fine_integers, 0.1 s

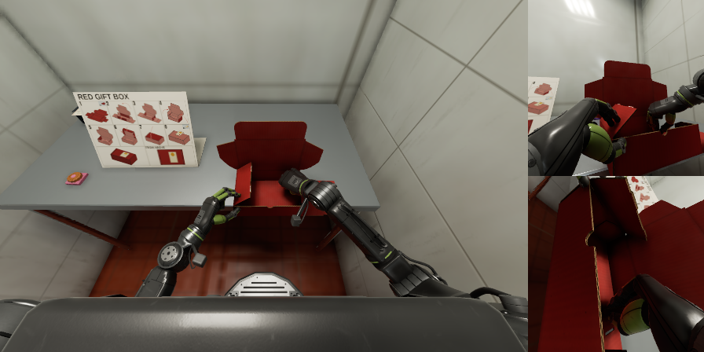R 468 -99 827, 42 -14 -89, 60 78 16, 0, tips 14 36 124, 23 48 124, 6 49 124, -10 43 56, -22 42 51. L 363 91 883, 48 -73 -49, -75 -5 -66, 31, tips 17 -31 123, 23 -77 125, 6 -76 123, -10 -40 62, -21 -40 56. Base. Head 0 54. Camera 92 1 1407, 59 0 -80, 0 -100 0
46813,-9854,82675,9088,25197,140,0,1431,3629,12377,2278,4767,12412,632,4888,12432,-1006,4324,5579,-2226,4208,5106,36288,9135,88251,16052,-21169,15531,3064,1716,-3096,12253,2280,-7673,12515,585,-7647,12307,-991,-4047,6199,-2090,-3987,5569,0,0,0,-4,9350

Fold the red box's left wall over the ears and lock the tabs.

46589,-9754,82030,9156,25345,160,0,2257,6611,10982,1935,3541,11775,418,3228,11350,-1014,4325,5566,-2187,4209,5112,36676,9186,88126,15993,-21406,15391,1445,1614,-3437,12159,2281,-6761,12420,586,-6747,12323,-990,-4045,5901,-2044,-4008,5366,-1,-1,-2,5,9350
